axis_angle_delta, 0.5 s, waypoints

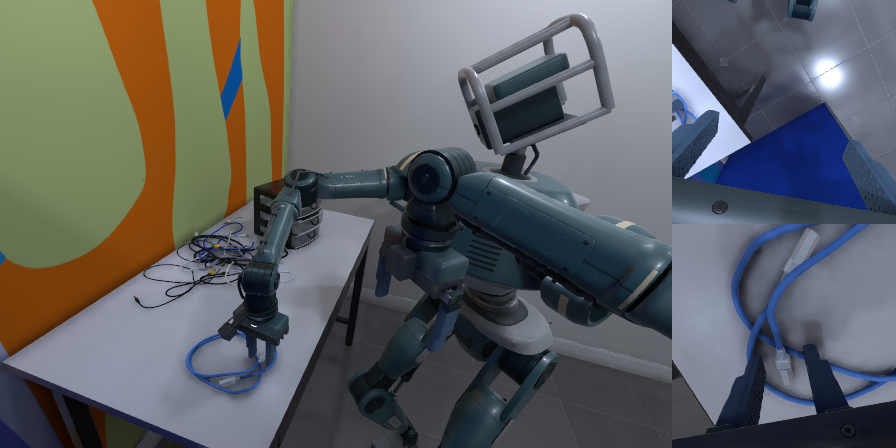R 506 -132 23, 0 0 -100, 63 -77 0, 34. L 367 124 310, 0 0 -100, 0 100 0, 110. Camera 658 380 618, -47 -77 -43, -87 47 10

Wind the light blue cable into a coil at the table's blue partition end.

right position: -0.5 -0.5 6.0; rotation: -0.37 -0.43 -0.82 0.9
left position: 0.0 0.0 0.0
